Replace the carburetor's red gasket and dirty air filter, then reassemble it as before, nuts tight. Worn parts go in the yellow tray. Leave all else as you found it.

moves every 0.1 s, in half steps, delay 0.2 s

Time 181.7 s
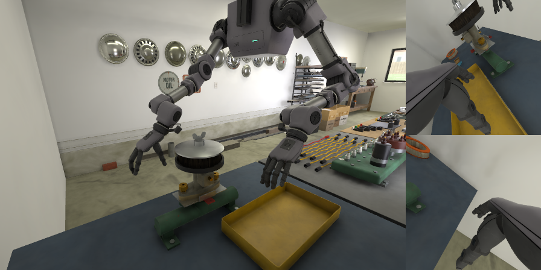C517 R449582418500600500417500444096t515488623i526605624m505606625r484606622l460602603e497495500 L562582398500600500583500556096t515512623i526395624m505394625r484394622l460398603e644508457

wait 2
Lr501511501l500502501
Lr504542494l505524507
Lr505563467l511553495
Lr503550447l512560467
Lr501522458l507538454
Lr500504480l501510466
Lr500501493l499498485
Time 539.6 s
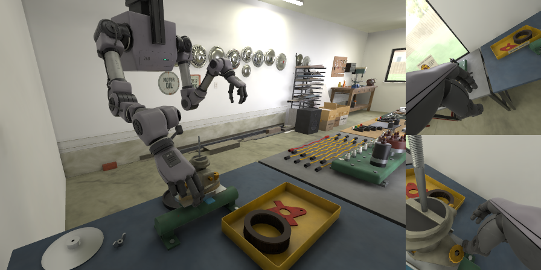C517 R488577368515598512563500422052t516517624i524584625m505584625r489540566l473537559e420527446 L547533522500600500424500565036t515479625i523428626m505427626r489460566l473462559e479541566

R526504536t503490501
R541504523t506487502
R548506506t513489502
R541504486t518498502
R522498465t517509502
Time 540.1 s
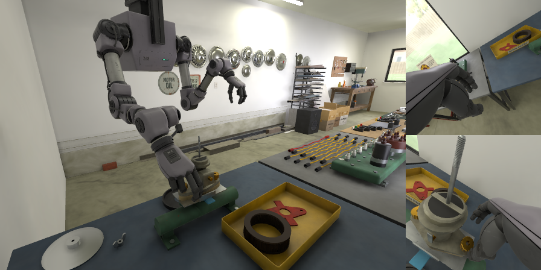C517 R490578373514598513564501423068t502502623i524584625m505584625r489540566l473537559e419530451 L546534522499600500424500565036t515479625i523428626m505427626r489460566l473462559e479541565

R496494456t508514501
R470494465t501516500
R466496476t493518500
R473502487t488510500
Rt486502500
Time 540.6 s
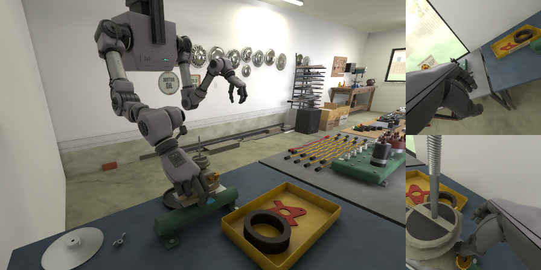C517 R493577368516598513563500422060t532510624i524584625m505584625r489540566l473537559e423526447 L547533523500600500424500565036t515479625i523428626m505427626r489460566l473462559e479541566

Rt490497500
Rt495494500
Rt497493501
R495500504t498493501
R486500517t499493500
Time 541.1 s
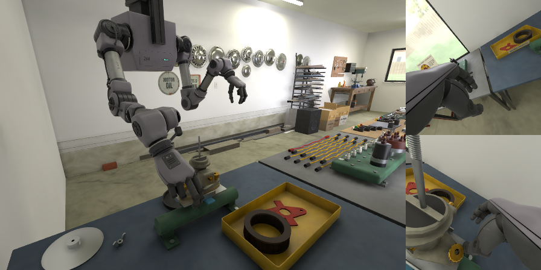C517 R490578367515598513563500422055t515515624i524584625m505584625r489540566l473537559e420526446 L547533522500600500424500565036t515479625i523428626m505427626r489460566l473462559e479541566

R481502530
R491504539t502494500
R508500540
R512490526500496500500t504496500
R506482510498490501500t504500500
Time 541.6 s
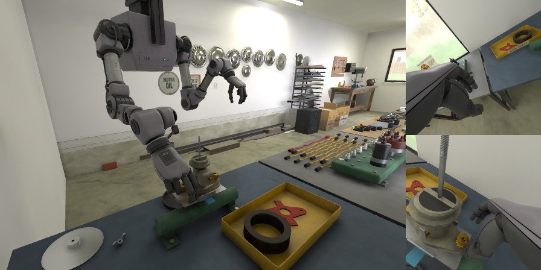C517 R487578373515598512563500423063t511507624i524584625m505584625r489540566l473537559e416530450 L546533522500600500424500565036t515479625i523428626m505427626r489460566l473462559e479541566

R495484504495482504500t501503500
R492490509494476505500t500504500
R490496513492472507500
R492500512492470507500
R491504511492470507500
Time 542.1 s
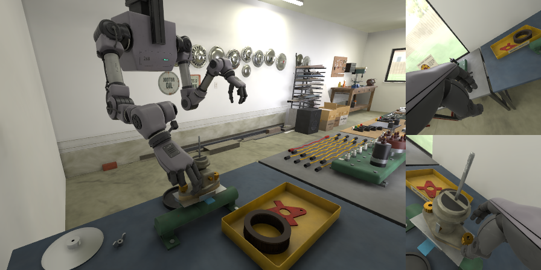C517 R487575376511599511574499433061t515508624i524584625m505584625r489540566l473537559e415531451 L547533522500600500424500565036t515479625i523428626m505427626r489460566l473462559e479541566

R491506511492472507500
R494514508495480504500
R498516504497488503500
R498512501498494501500
hold
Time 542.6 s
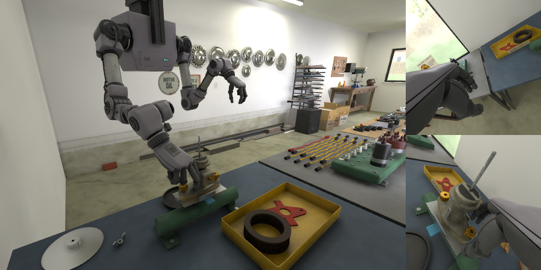C517 R485577379504600506587500451061t515509624i524584625m505584625r489540566l473537559e413531451 L547533522500600500424500565036t515479625i523428626m505427626r489460566l473462559e479541566

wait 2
Rt500503500i500498500m500498500
Rt500505500i499495500m500495500
Rt500505500m500495500
Rt500505500i500495500m500495500
Rt500504500i500495500m500495500
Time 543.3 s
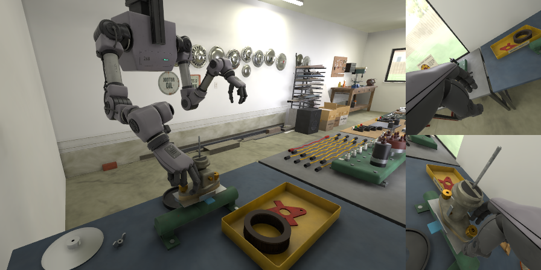C517 R485578379503600505588500453053t515513624i524580625m505580625r489540566l473537559e413531451 L547533522500600500424500565036t515479625i523428626m505427626r489460566l473462559e479541566

Rt500504500i500495500m500495500
Rt500504500i500495500m500495500
Rt500504500i500496500m500495500
Rt500504500i500496500m500495500
Rt500504500i500496500m500495500
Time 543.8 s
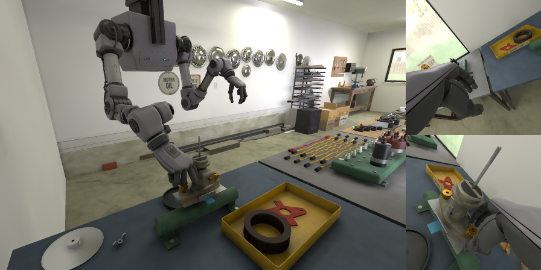C517 R485578379503600505588500453040t515518624i523574625m505573625r489540566l473537559e413531451 L547533522500600500424500565036t515479625i523428626m505427626r489460566l473462559e479541566

Rt500504500i500496500m500495500
Rt500504500i500496500m500495500
Rt500504500i500496500m500495500
Rt500504500i500496500m500495500
Rt500504500i500496500m500497500
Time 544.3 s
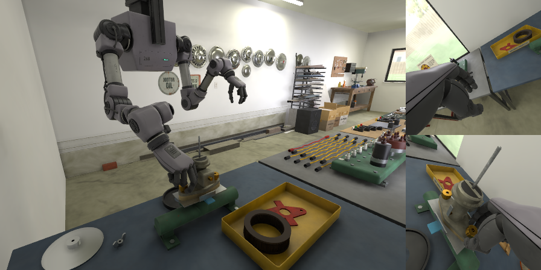C517 R485578379503600505588500453028t515524624i522567625m505565625r489540566l473537559e413531451 L547533522500600500424500565036t515479625i523428626m505427626r489460566l473462559e479541566

R500500500t500504500i500496500m500500499
Rt499500500i500499500m500498499
Rt501519494i499491497m500489495r500500499l500500499
Rt503532487i499484494m500482492r500500497l500500497
Rt504533486i499483494m500482492
Rt504533486m500482492r500500497l500500497
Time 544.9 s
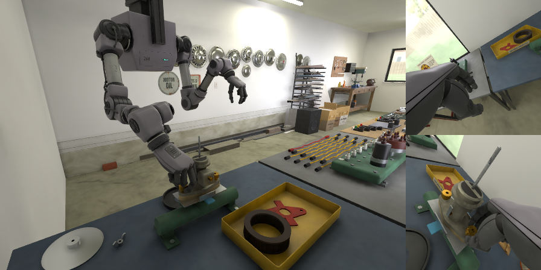C517 R485578379503600506588500453019t515529624i522563625m505562625r489540565l473537559e413531451 L547533522500600500424500565036t515479625i523428626m505427626r489460566l473462559e479541566

Rt504532486i499483494r500500497l500500498
Rl500500498
Rr500500497l500500498
hold
R500500500500502500500r500501497l500501498
R500500500500516500500
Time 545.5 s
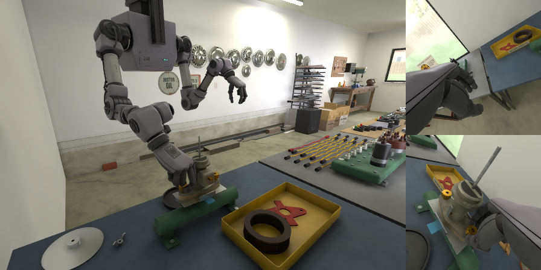C517 R485578379503600505588500453018t515530624i522563625m505562625r489540560l473537554e413531451 L547533522500600500424500565036t515479625i523428626m505427626r489460566l473462559e479541566

R500500500500532500500
R500500500500540500500t505534485i499482493m500482491r500501498l500501499
R500500500500540500500t507538481i498480491m500479489
R499500498500540500500t509542478i498478491m500477488r500501499l500501499
R499500498500540500500t510544476i498477490m500476487r500501500l500501499
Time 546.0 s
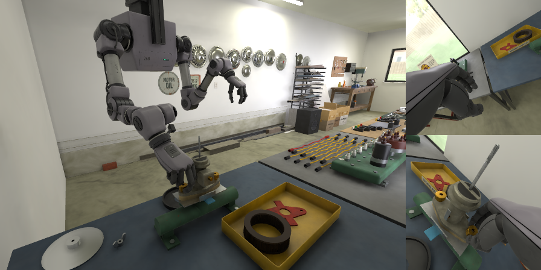C517 R485578379504600505578500437017t512530624i522562625m505562625r488541557l473539552e414533455 L547533523500600500424500565036t515479625i523428626m505427626r489460566l473462559e479541566

R499500498500540503500t511544476r500501500
R499500498500540503500t513544476
R499500498500540500500
R497498500500538500500
R499498498500524500500t515544475
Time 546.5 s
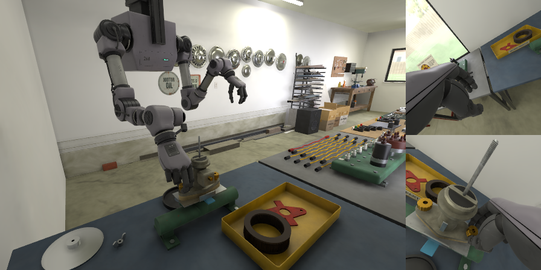C517 R485578379505600503551500414016t509531623i522562625m505562625r488543556l472540551e419534461 L547533522500600500424500565036t515479625i523428626m505427626r489460566l473462559e479541566

hold
hold
Rt516543476i498478490m500478488
Rt508522492i499489496m500489495
Rt499500500i500499500m500499500
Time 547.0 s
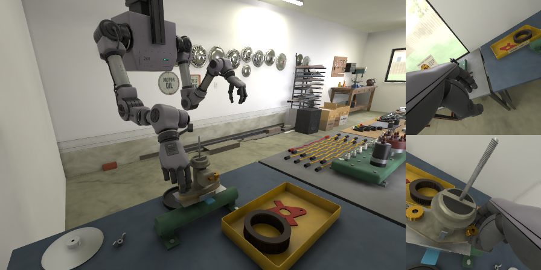C517 R485578379506600502535500406016t509531623i522562625m505561625r488543556l472540551e421534463 L547533522500600500424500565036t515479625i523428626m505427626r489460566l473462559e479541566

R500500500t499500500i500501500m500501500
Rt500500499
Ri500501500m500501500
Rt501500500i500501500m500501500
Rt501495500i500505500m500505500r500500501l500500501
